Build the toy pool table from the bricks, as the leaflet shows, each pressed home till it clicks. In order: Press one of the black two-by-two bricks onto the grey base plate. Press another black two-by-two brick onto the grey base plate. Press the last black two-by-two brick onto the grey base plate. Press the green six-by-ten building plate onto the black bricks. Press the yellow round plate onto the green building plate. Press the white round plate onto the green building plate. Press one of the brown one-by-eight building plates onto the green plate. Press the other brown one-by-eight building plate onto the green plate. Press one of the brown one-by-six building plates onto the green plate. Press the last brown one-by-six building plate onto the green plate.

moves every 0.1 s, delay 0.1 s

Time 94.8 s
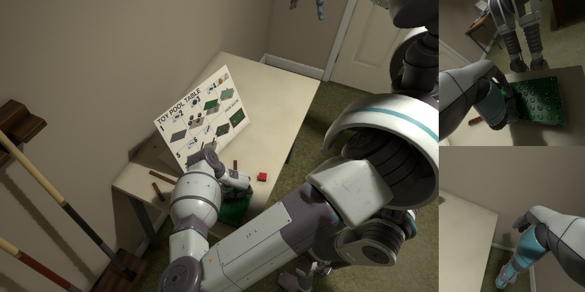C553 R601690580500600499424501565119t521486652i530630654m506630655e718665513 L519773395500600500401500488002t524459634i528430636m509444578e488686291

L500502500
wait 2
L500500500
Lt501493497i501506497
Lt500498499i500502499
Lt500501500i500500499
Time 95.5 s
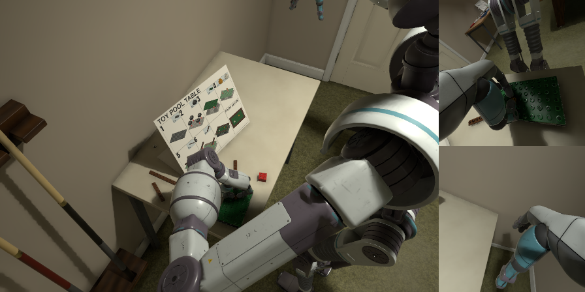C553 R601690580500600499424501565119t521486652i530630654m506630655e718665513 L519772395500600500401500488001t524458634i528430636m509444578e488686291

Li500499500
Lt500502500
Lt500502500i500497500m500500502
Lt500503500i499494500m500501507
Lt500501500m500502509
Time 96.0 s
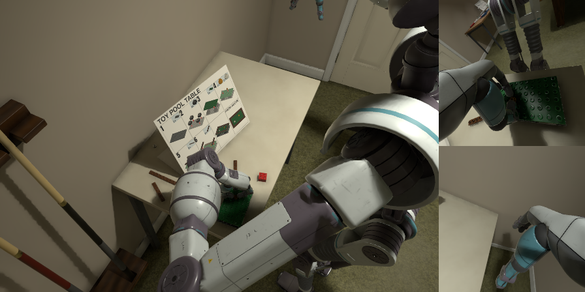C553 R601690580500600499424501565119t521486652i530630654m506630655e718665513 L519773395500600500401500488004t524460634i528428635m509444579e488686291

Lm500502509
Lt500499500m500500507
L500499500m500500505
L500494500
L500490500t500497500i500502500m500500502
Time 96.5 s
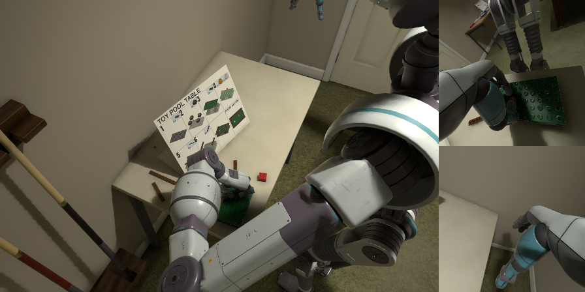C553 R601690580500600499424501565119t521486652i530630654m506630655e718665513 L519772395500600500401500488006t524461634i527423636m509446591e488686291

L500493500t500495500i500505500
Li500505500
L500500500t500496500i501505500
Lt500497500i501505500
Lt500497500i501505500
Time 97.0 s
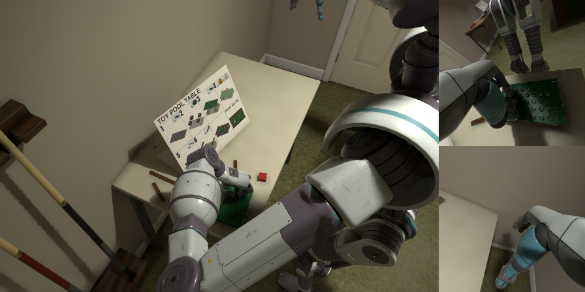C553 R601690580500600499424501565119t521486652i530630654m506630655e718665513 L519770395500600500401500488000t524455634i527429636m509446593e487685290

Lt500497500i500505500
Lt500496500i500504500
Lt500496500
Lt500499499i500502499
Lt500497498i501505498m500500498
Lt501494496i502507496m500501496
Lt501491495i502508495
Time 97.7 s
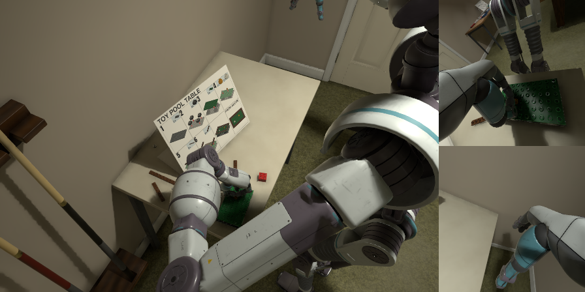C553 R601690580500600499424501565119t521486652i530630654m506630655e718665513 L519770395500600500401500488000t524451633i528435636m509446592e487685290

L500501500m500500496
L501505499t501492496m500500496
L501509499m500500496
L500509499m500500496
L499507500m500500496
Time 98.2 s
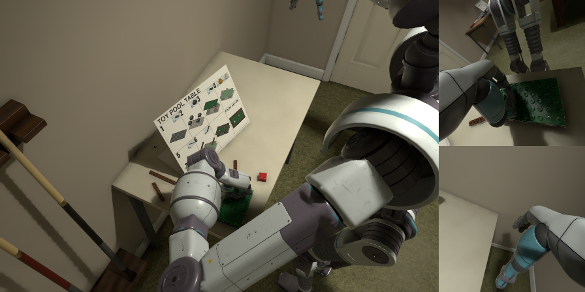C553 R601690580500600499424501565119t521486652i530630654m506630655e718665513 L519772394500600500401500488000t524451633i529436635m509446585e488686290

L499506500m500500496
Lm500500496
Lm500499497
hold
L499505499m500498499
hold
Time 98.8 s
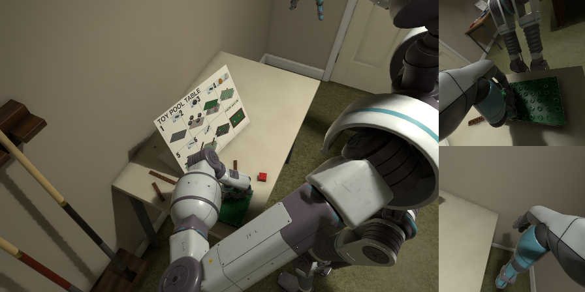C553 R601690580500600499424501565119t521486652i530630654m506630655e718665513 L519773394500600500401500488000t524450632i529436634m509444579e488686291

hold
L499500500
L499499499
L499498500
L500496500
L500496500
hold
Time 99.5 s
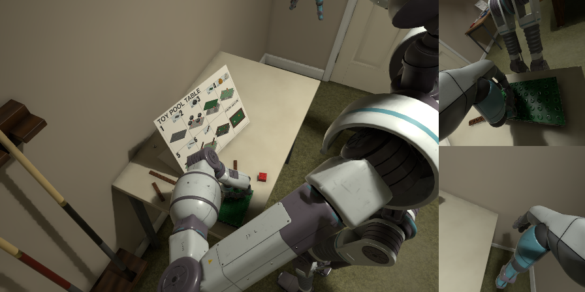C553 R601690580500600499424501565119t521486652i530630654m506630655e718665513 L519772394500600500401500488000t524450632i529436634m509444579e488686290

hold
hold
L497488498t501494497i500505497m500500501
L491476496500498500500t500502499i499497500m500501506
L477473492500492500500t500510502i498488501m500500507
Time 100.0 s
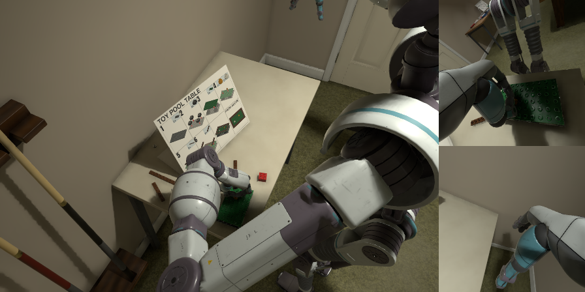C553 R601690581500600499424501565119t521486652i530630654m506630655e718665513 L518768394500600500401500488000t524450632i528436634m509444579e487685290

L465480487500485500500t500513501i498485501m500502510
L456488486500482499500m500500508
L452495487500481499500m500500506
L450501490500481500500m500500504
L450503493500481500500
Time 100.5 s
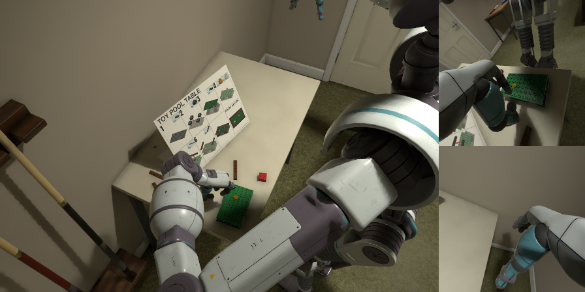C553 R601690580500600499424501565119t521486652i530630654m506630655e718665513 L498760388501600500408500461010t524463633i526420635m509445591e488673279

L451504496500481500500e500490493
L451504499500481501500e499493497
L450505502500481501500e499497500
L450505504501482501500
L451505507501482501500
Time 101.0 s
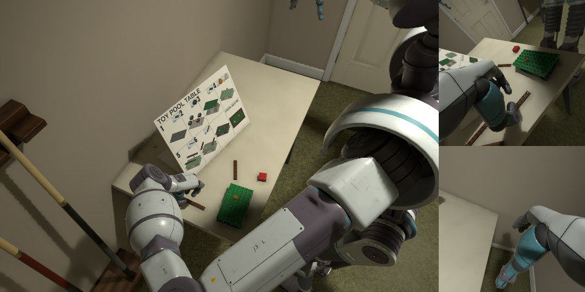C553 R601690580500600499424501565119t521486652i530630654m506630655e718665513 L472762387501600499427500432010t524463633i526420635m509446593e488670276

L452506511500481501500
L453506514500481501500
L453505517500481501500
L455505521500481501500e493509519
L457506525500481501500e492509523
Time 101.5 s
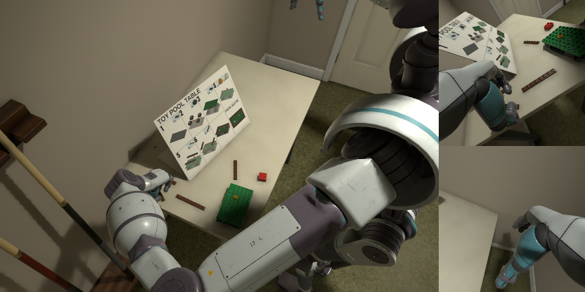C553 R601690580500600499424501565119t521486652i530630654m506630655e718665513 L447765393501600500454500411010t524463633i526420635m509446593e486674282

L460506529500483501500e492511527
L462506533500485501500e492514532
L467508540500491502500e491516541
L472508547e490517549
L482508553e491516553
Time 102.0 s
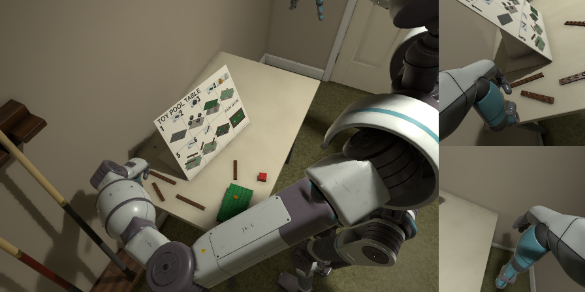C553 R601690580501600499424501565119t521486652i530630654m506630655e718665513 L427769409501600500476500403010t524464633i526420635m509446593e482681298

L492510555500500501500e493514552
L501508557
L507508556
L511508556
L512508554
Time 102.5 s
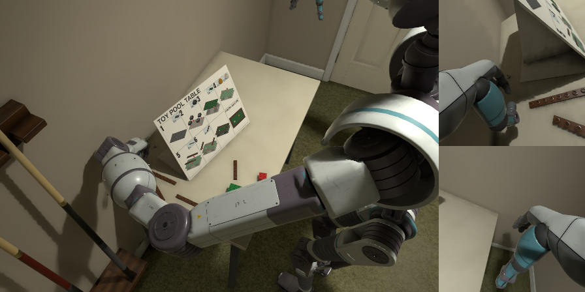C553 R601690580501600499424501565119t521486652i530630654m506630655e718665513 L424773437501600500477500403010t524464633i526420635m509446593e478688325

L511506547
L510505538e502502531
L509504529e501500524
L506502522
L504502511
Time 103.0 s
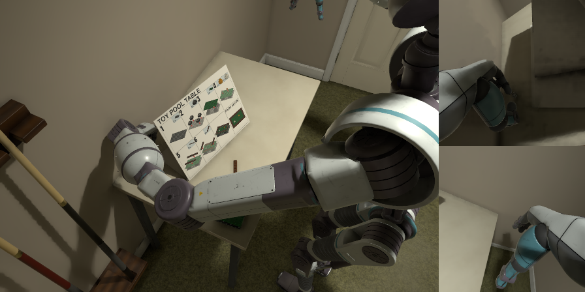C553 R601690581501600499424501565119t521486652i530630654m506630655e718665513 L429776458501600500476500403010t524464633i526420635m509446593e479691345

L501501504
hold
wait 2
L501502501
L501503503
L501504504
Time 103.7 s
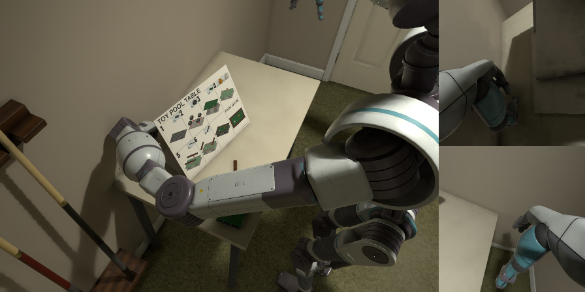C553 R601690580500600499424501565119t521486652i530630654m506630655e718665513 L429776460500600500477500403010t524464633i526420635m509446593e480691348

L501504504
L501504503
L501504503
L501504503
L502504504
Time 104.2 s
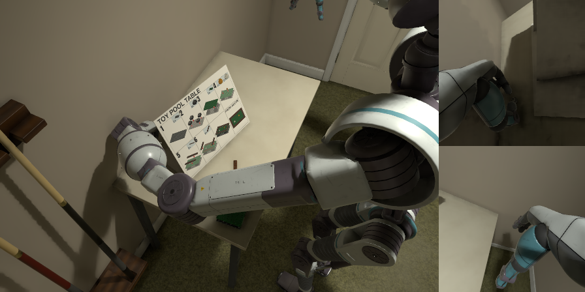C553 R601690580500600499424501565119t521486652i530630654m506630655e718665513 L429778462500600500477500403010t524464633i526420635m509446593e480692350

L501504502
L500504501
L499505499
L500505500
L500505500
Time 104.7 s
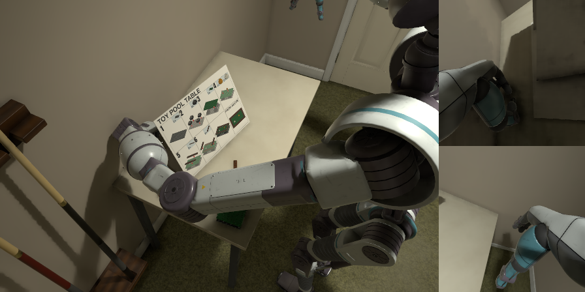C553 R601690580500600499424501565119t521486652i530630654m506630655e718665513 L430781463500600500476500403010t524464633i526420635m509446593e481693352

L500504500
L500505500
L500505500
L501505500
L500500500
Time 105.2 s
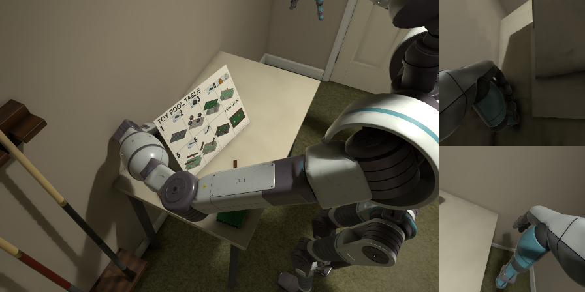C553 R601690580500600499424501565119t521486652i530630654m506630655e718665513 L430783463500600500476500403010t524464633i526421635m509446593e482694353

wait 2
L500500500
hold
Li499499501
L500500500
L500498500
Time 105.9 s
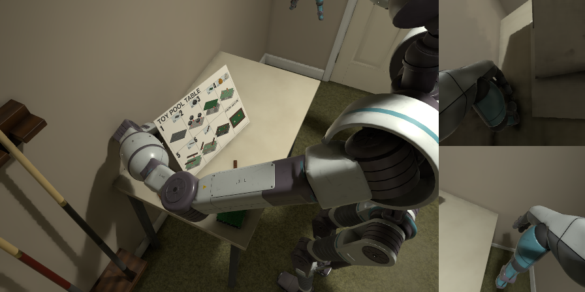C553 R601690580500600499424501565119t521486652i530630654m506630655e718665513 L430783463500600500476500403010t524464633i526421635m509446593e482694353

L500497499t500497500i500502500
Lt500495500i500505500
Li501506500
Lt500497500i501505500
Lt500498500i501506500
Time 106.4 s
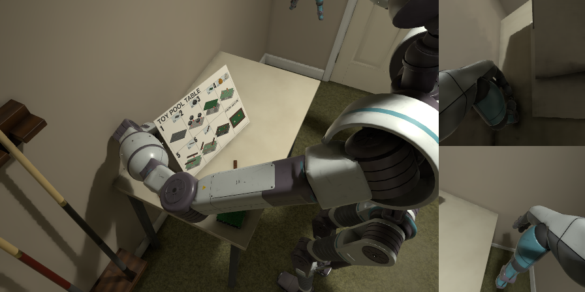C553 R601690580500600499424501565119t521486652i530630654m506630655e718665513 L430782463500600500476500403005t524460633i526424636m509446593e482694352

Lt500498500i500505500
Lt500497500i500505500
Lt500500499i500501499
Lt501497498i501504497m500500498
Lt501494496i501507495m500501496
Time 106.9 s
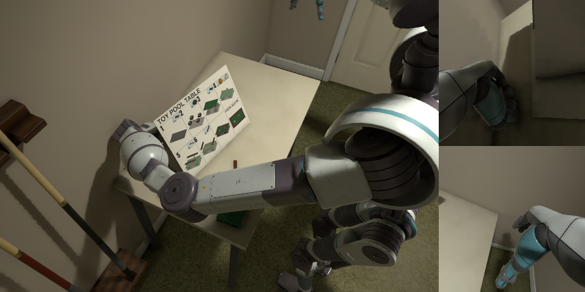C553 R601690580500600499424501565119t521486652i530630654m506630655e718665513 L430781463500600500476500403001t524458634i527429636m509446593e481694352

Lt501492496i501508496
Lt501491496i502508496m500500496
Lm500500496
Lm500500496
Lm500500496
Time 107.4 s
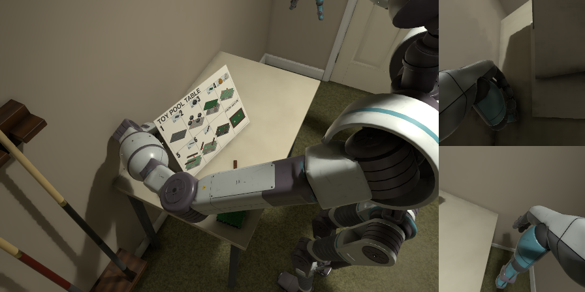C553 R601690580500600499424501565119t521486652i530630654m506630655e718665513 L430782463500600500476500403001t524459633i528430635m509446588e482694352

L500499500
L499496499m500500496
L499493497
L499492495m500500496
L498492491
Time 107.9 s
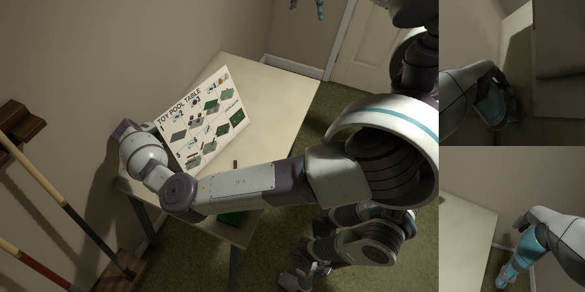C553 R601690581500600499424501565119t521486652i530630654m506630655e718665513 L430780462500600500476500403000t524459633i528430635m509446582e481693351

L496491485
L493490475m500498499
L490490461501500500500
L488490451e495492455
L488491446
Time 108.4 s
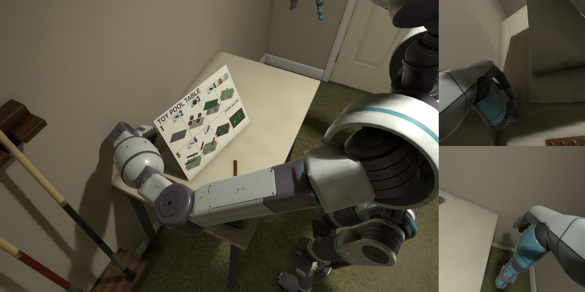C553 R601690581500600499424501565119t521486652i530630654m506630655e718665513 L427775452500600500477500403001t524459633i528430635m509445579e479691339

L490491446
L493492446
L497492446
L504491447e504485450
L513491448e506482448
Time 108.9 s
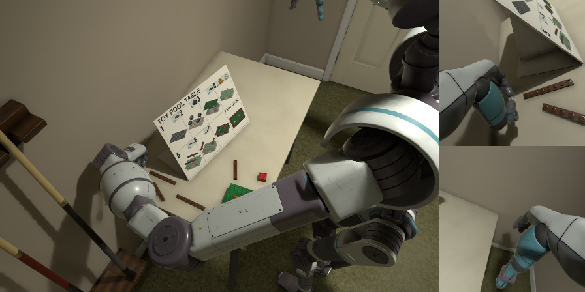C553 R601690581500600499424501565119t521486652i530630654m506630655e718666513 L423770423499600501477501403002t524459633i528430635m509444579e480687314

L523492452499499499500e510481446
L532492457500498499500e512479447
L539493462500497499500
L543493466
L546495471500498499500
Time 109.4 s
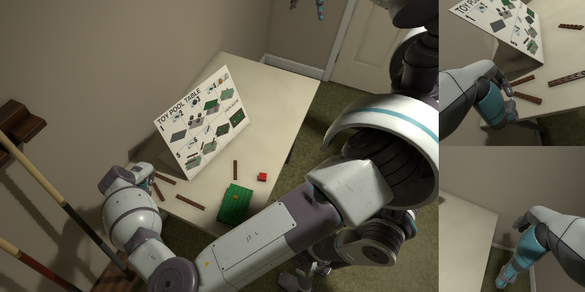C553 R601690580500600499424501565119t521486652i530630654m506630655e718665513 L437766399499600500479500402002t524459633i528430635m509444579e485676286

L548495475500498499500
L550496478500497499500
L552496481501497499500
L553497484501498499500
L554497486500498499500
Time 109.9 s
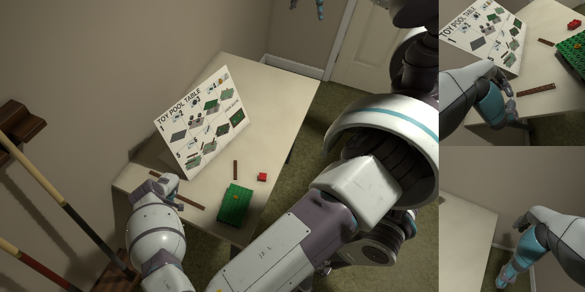C553 R601690580500600499424501565119t521486652i530630654m506630655e718665513 L462764387499600500484500401002t524459633i528430635m509444579e492663267

L554499488500498499500
L555499489500498499500
L555500491500498499500
L555501492500497499500
L554503493
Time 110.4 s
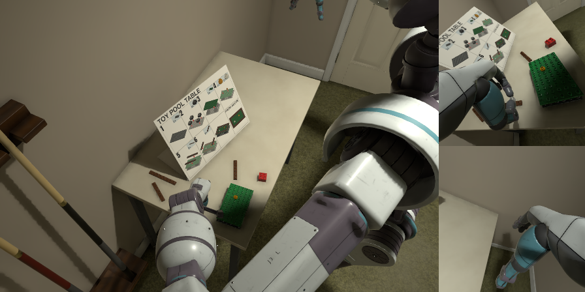C553 R601690580500600499424501565119t521486652i530630654m506630655e718665513 L491763381499600500488500401002t524459633i528430635m509444579e497653258

L549505493501498500500
L540510495
L529515497e501509501
L517518499t502491496i501508497
L506516500t501493497i500505498m500500499
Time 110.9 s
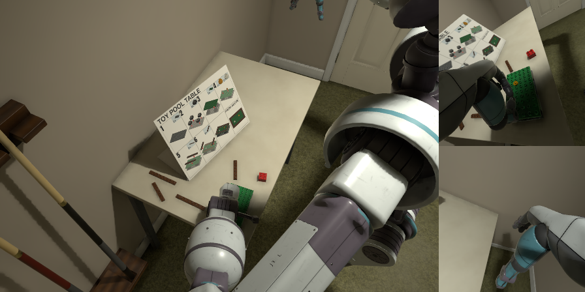C553 R601690580500600499424501565119t521486652i530630654m506630655e718665513 L514767378499600501492501400002t524459633i528430635m509444579e500654255

L502509499t501495498i500504499
Li500504498m500500501
L501500500m500500501
hold
L500501500
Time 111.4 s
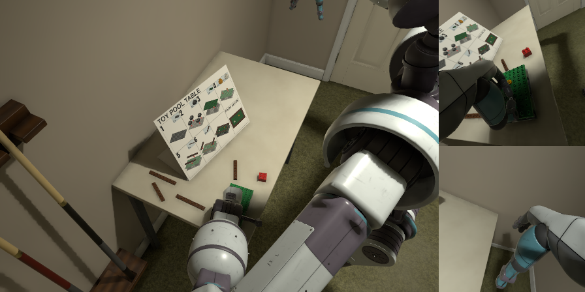C553 R601690580500600499424501565119t521486652i530630654m506630655e718665513 L515771378499600501492501400001t525458633i527429636m509444579e500657256

L500503500
L501504500
hold
L500501500
hold
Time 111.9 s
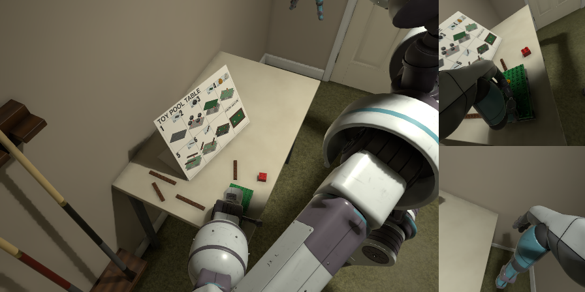C553 R601690580500600499424501565119t521486652i530630654m506630655e718665513 L516772378499600501492501400001t525458633i527429636m509444579e500658256

hold
hold
L499499500
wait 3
L501500499
hold
hold
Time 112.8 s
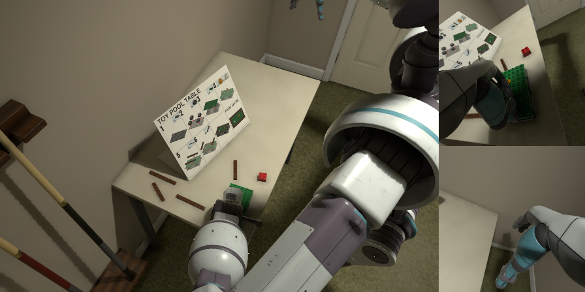C553 R601690580500600499424501565119t521486652i530630654m506630655e718665513 L516772378499600501492501400001t525458633i527429636m509444579e500658256

hold
L500501500
L500502501
L500503501
L499503500
L499503499
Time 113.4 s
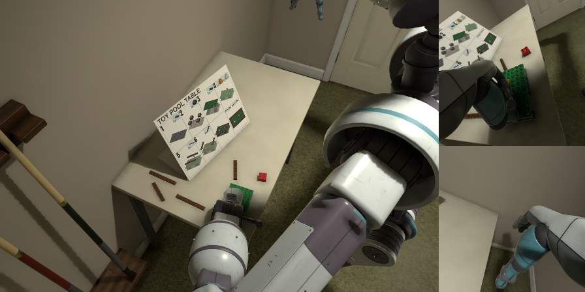C553 R601690580500600499424501565119t521486652i530630654m506630655e718665513 L516773378499600501491501400001t525458633i527429636m509444579e500658257

L500503499i501505497
Lt500495498i501506497
Lt500494497i501507496
Lt500493497
Lt501492497i502508496
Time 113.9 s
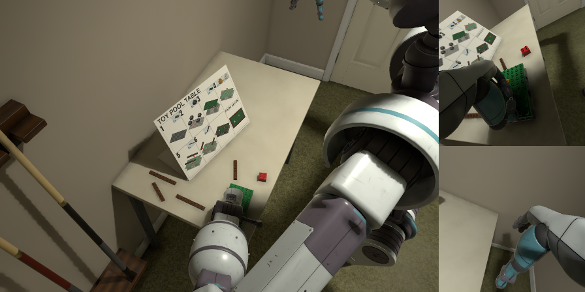C553 R601690580500600499424501565119t521486652i530630654m506630655e718665513 L516773378499600501491501400001t524458633i527429636m509444579e500659257

Lt501491496i502509495
Lm500500499
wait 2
L500500500
Lt500493497i501507496
Lt500498499i500502499
Lt500501500i500499500
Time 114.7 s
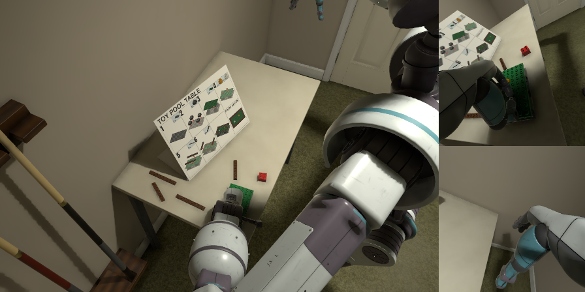C553 R601690580500600499424501565119t521486652i530630654m506630655e718665513 L516773378499600501492501400001t524458633i527429636m509444578e500659257

hold
Lt500502500i500498500
Lt500503500i499495500m500501504
Li499495500m500501507
Lt500501500m500500507
Lt500499500m500500508
Lm500500507
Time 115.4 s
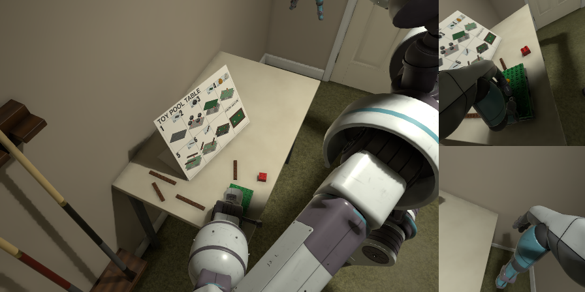C553 R601690580500600499424501565119t521486652i530630654m506630655e718665513 L516773378499600501492501400007t524461633i526424636m509445585e500659257

Lm500501506
L500495500
L500490500t500498500i500503500m500500502
Lt500495500i501506500
L500497500
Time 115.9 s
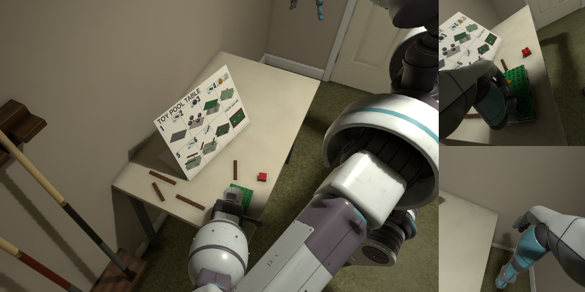C553 R601690580500600499424501565119t521486652i530630654m506630655e718665513 L516771378499600501492501400004t524460633i526425636m509446592e500657256

Lt500496500i501506500
L500500500t500497500i501506500
Lt500497500i501506500
Lt500496500
Lt500496500
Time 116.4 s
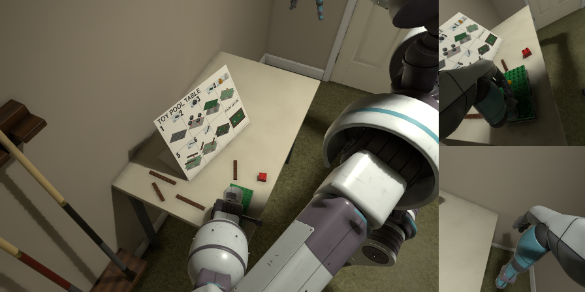C553 R601690580500600499424501565119t521486652i530630654m506630655e718665513 L516771378499600501492501400000t524454633i528434636m509446593e500657256

Lt500496500
Lt500499499i500502499
Lt500497497i500504497m500500498
Lt501494496i501507495m500501496
Lt501492496i501508495
Lm500500496
L500503499m500500496
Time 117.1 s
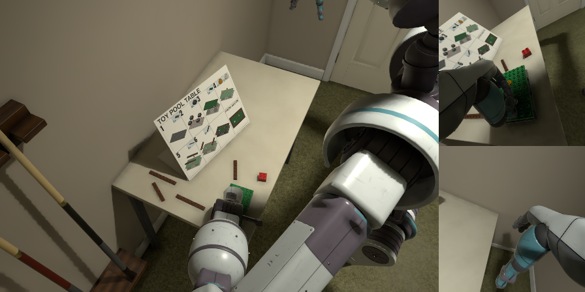C553 R601690580500600499424501565119t521486652i530630654m506630655e718665513 L516771378499600501492501400000t524451633i528436635m509446589e500657256

L501506499m500500496
L501508499m500500496
L500507499m500500496
L499507499m500500496
L499505499m500500496
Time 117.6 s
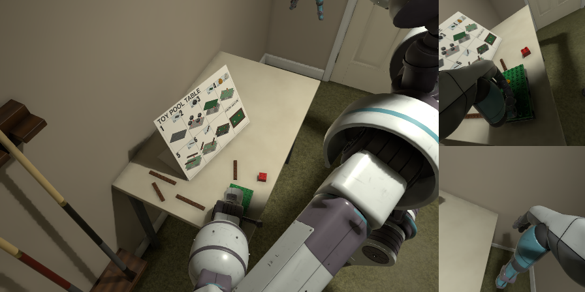C553 R601690580500600499424501565119t521486652i530630654m506630655e718665513 L516773378499600501491501400000t524451632i528436634m509446583e500658256

Lm500499497
hold
Lm500498499
L499505499m500499499
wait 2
L499500499
L499499499
